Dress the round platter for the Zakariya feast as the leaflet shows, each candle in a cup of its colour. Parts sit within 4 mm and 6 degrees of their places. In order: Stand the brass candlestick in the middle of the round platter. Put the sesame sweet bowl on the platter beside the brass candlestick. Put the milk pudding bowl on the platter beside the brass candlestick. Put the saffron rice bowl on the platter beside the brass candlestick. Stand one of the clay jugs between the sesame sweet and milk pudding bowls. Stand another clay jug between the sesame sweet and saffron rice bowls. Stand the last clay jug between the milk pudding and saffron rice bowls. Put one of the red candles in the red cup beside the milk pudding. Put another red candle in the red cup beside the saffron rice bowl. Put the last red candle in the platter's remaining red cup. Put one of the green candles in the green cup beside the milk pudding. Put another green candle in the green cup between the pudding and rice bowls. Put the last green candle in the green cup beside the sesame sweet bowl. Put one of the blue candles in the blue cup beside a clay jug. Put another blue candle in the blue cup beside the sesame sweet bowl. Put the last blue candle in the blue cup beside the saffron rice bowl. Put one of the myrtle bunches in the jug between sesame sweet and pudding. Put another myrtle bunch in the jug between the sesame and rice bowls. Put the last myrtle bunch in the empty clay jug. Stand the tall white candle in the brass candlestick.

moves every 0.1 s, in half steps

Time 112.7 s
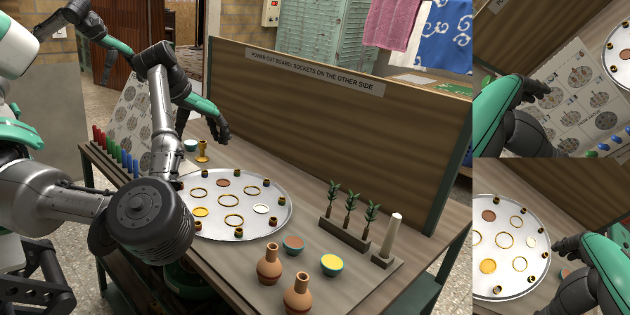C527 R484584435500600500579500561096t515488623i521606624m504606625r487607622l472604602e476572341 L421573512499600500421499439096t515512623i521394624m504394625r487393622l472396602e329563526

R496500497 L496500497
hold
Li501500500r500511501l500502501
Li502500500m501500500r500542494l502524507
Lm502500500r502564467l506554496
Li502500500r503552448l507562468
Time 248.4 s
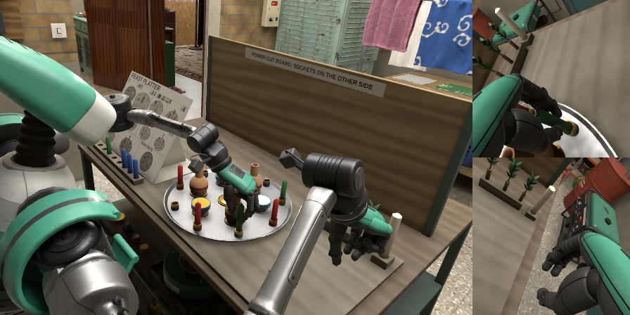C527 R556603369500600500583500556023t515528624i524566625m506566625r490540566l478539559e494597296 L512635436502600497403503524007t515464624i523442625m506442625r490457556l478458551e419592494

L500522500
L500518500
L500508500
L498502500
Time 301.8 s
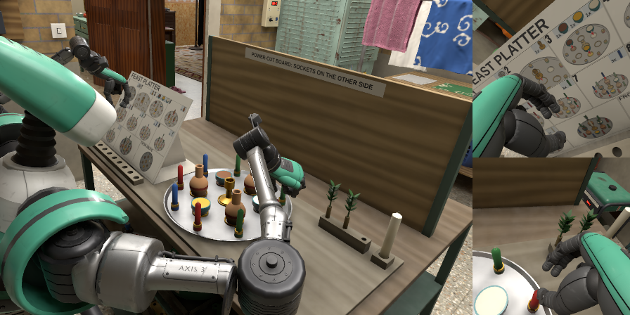C527 R540619449499591541600498508024t515528625i523566625m506566626r490540566l479539559e520596343 L405603541499600499433498425025t515473624i523433626m507433625r490460566l478461560e325597490

R549524417
R555524424500502502500
R561524437500504502500
R567524451500504502500
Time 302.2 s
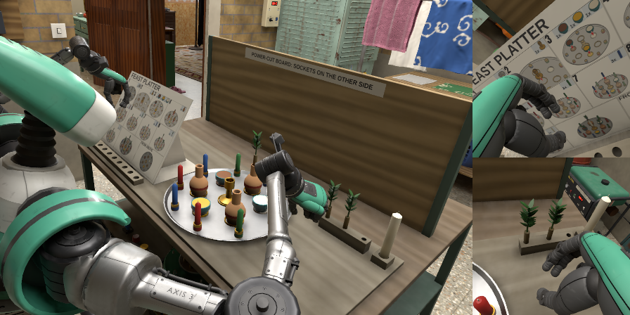C527 R553625431499591541600499505024t515528625i523566625m506566626r490540566l479539559e516598327 L405603541499600499433498425025t515473624i523433626m507433625r490460566l478461560e325597490

R576522468
R584520482502502500500
R592520495502504500500
R594520506
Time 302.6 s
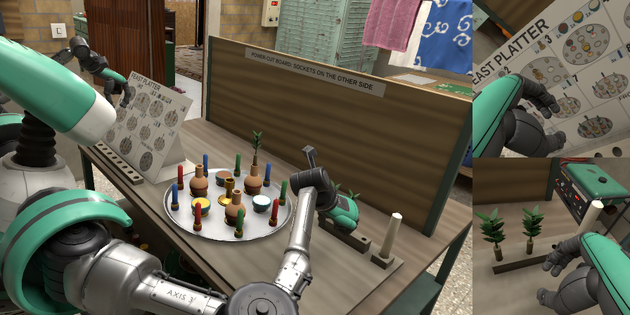C527 R572630428498591542600500504024t515528625i523566625m506566626r490540566l479539559e516600326 L405603541499600499433498425025t515473624i523433626m507433625r490460566l478461560e325597490

R589518515500502500500
R578516519e513498545
R553512523
R529506523502502498500
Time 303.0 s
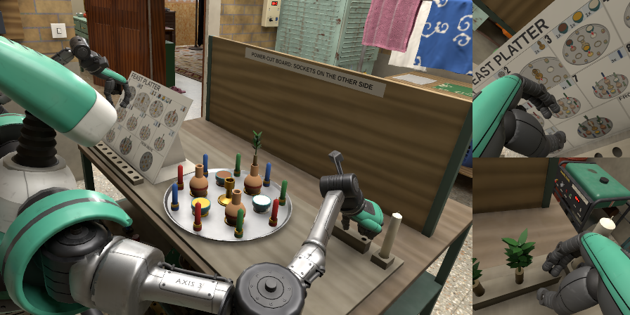C527 R586634432498591542600501503024t515528625i523566625m506566626r490540566l479539559e519600336 L405603541499600499433498425025t515473624i523433626m507433625r490460566l478461560e325597490

R509502516
R501500506
hold
hold
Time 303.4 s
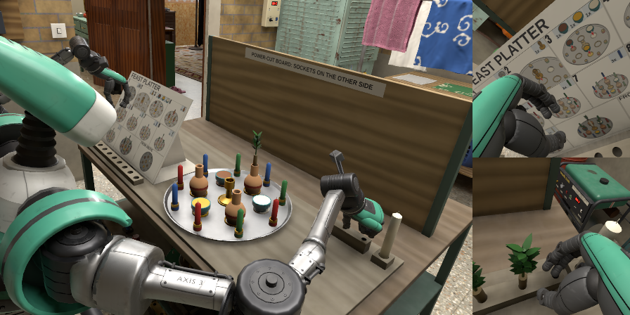C527 R587634433499590543600500503024t515528625i523566625m506566626r490540566l479539559e520601338 L405603541499600499433498425025t515473624i523433626m507433625r490460566l478461560e325597490

R496500510
R495502519
R493504531
R490506535498502500500t500504500i500497500m500497500
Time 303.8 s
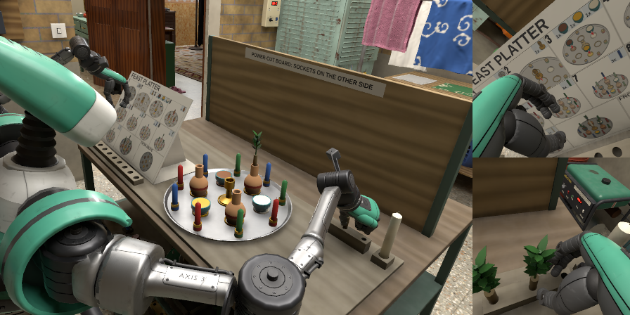C527 R586635438499590543600500503023t515528625i523566625m506566626r490540566l479539559e520601341 L405603541499600499433498425025t515473624i523433626m507433625r490460566l478461560e325597490

R491504529t500506500i500495500m500494500
R494500521
R498500512t500506500i500495500m500494500
R499500504t500505500i500495500m500494500
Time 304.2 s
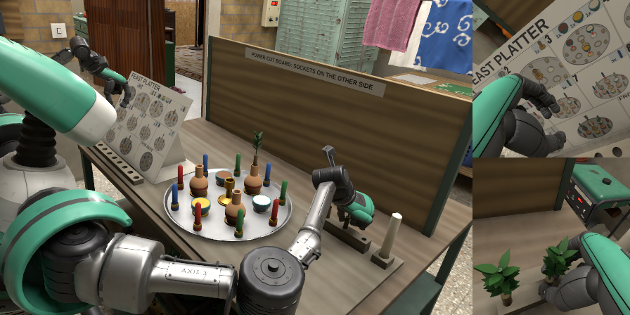C527 R585635442499591542600500502010t515534625i523560626m506559626r490540566l479539559e521601345 L405603541499600499433498425025t515473624i523433626m507433625r490460566l478461560e325597490

Rt500505500i500495500m500494500
Rt500500499i500494500m500499500
Rt500500499i500494500m500500499
Ri500494500
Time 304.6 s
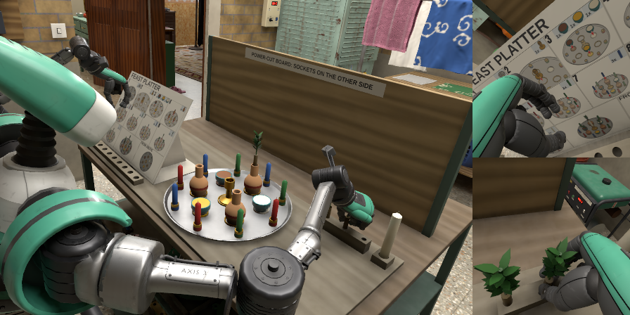C527 R585635442499591542600500502007t515534625i524554626m506558626r490540566l479539559e521601345 L405603541499600499433498425025t515473624i523433626m507433625r490460566l478461560e325597490

Rt500508498i500499499m500496498
Rt501513497i499499498m500494498r500500498l500500498
R500490498t501512497i500501498r500500497
R500474498t500508498i500500499m500496499l501500497
